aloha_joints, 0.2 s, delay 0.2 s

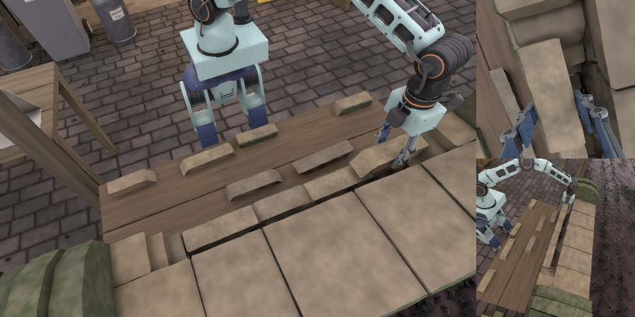R joints -34 57 -22 55 20 70 105, 631 266 298, 0 0 -100, 100 0 0, 59. Torso joints 425. Base. Camera 918 -203 919, -57 13 -81, 36 93 -10
[-0.587, 1.000, -0.379, 0.968, 0.341, 1.221, 1.829, 0.43, 0.425, 0.000, 0.000, 0.000]

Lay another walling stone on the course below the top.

[-0.588, 1.014, -0.375, 0.979, 0.344, 1.198, 1.827, 0.52, 0.425, 0.000, 0.000, 0.000]
